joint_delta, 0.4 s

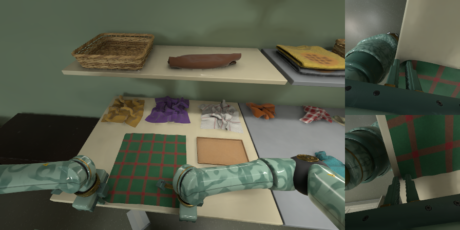R joints 58 18 -99 119 88 -109 47, 239 -28 840, -6 0 -100, 100 2 -6, 13. L joints 46 70 -87 135 75 -88 7, 234 276 838, -6 0 -100, 100 1 -6, 13. Torso joints 371. Base. Head 6 46. Camera 135 8 1409, 69 7 -72, 10 -99 0

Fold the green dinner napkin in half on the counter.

R510500503511530499508502 L509507502513535484502502
